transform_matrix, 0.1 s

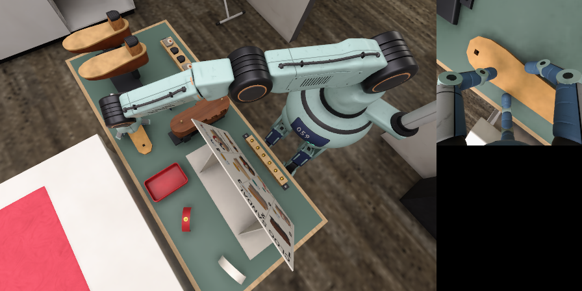R 516 -537 25, -11 -36 -93, 25 89 -37, 55, tips 0 -30 141, 36 14 143, -36 14 143. Base. Camera 594 -98 746, -31 -17 -94, -65 75 7
matrix: -0.962 0.253 -0.106 0.516 0.275 0.893 -0.357 -0.537 0.004 -0.373 -0.928 0.025; gripper: 0.055; thumb: 0.000 -0.030 0.141; index: 0.036 0.014 0.143; middle: -0.036 0.014 0.143
base: 0.000 0.000 0.000

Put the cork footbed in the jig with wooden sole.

matrix: -0.962 0.253 -0.106 0.516 0.275 0.893 -0.357 -0.537 0.004 -0.373 -0.928 0.027; gripper: 0.040; index: 0.021 0.012 0.139; middle: -0.020 0.012 0.138
